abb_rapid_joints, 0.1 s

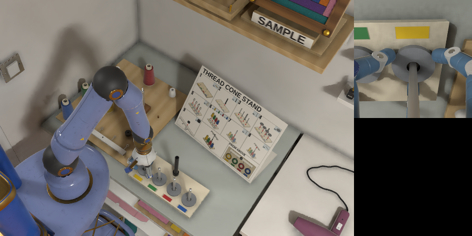R joints 29 29 2 141 -4 10 -83, 315 -130 35, 1 0 -100, 51 86 1, 53, tips 0 -34 146, 30 18 147, -30 18 147. Torso joints 581. Base. Camera -275 -647 1439, 50 32 -80, 59 -81 4
MoveAbsJ [29.2,28.6,2.1,141.5,-3.9,9.7,-82.7], vmax, fine, tool0;
g_MoveTo 53.3;
Set_thumb [0.0,-33.8,146.5];
Set_index [29.8,18.3,146.6];
Set_middle [-30.3,17.9,146.6];
Set_torso [580.8];
Set_base [0.0,0.0,0.0];

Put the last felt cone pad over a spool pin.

MoveAbsJ [29.2,28.7,2.1,141.5,-3.9,9.5,-82.8], vmax, fine, tool0;
g_MoveTo 38.5;
Set_thumb [0.0,-31.7,145.5];
Set_index [26.8,16.3,145.6];
Set_middle [-26.3,16.0,145.7];
